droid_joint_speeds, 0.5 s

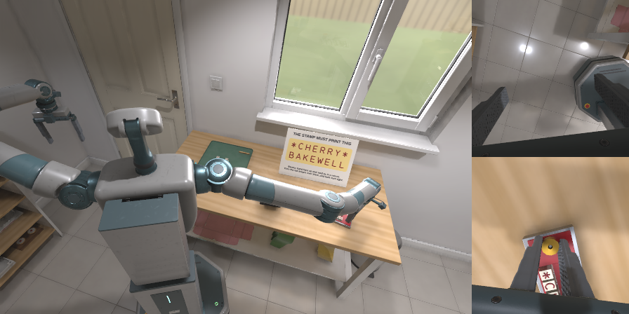R joints 109 116 -119 52 -89 76 -91, 42 -940 38, 0 0 -100, -48 87 0, 24. L joints -18 123 24 112 120 -81 32, 475 438 377, 0 0 -100, 0 -100 0, 128. Torso joints 714. Base. Camera -543 -174 1112, 72 -16 -67, -18 -98 4

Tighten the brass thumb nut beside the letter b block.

[0.00, 0.01, -0.01, 0.02, -0.01, -0.01, 2.06, 1.00, 0.00, 0.00, 0.00, 0.00, 0.00, 0.00, 0.00, 0.00, 0.001, 0.000, 0.000, 0.000]
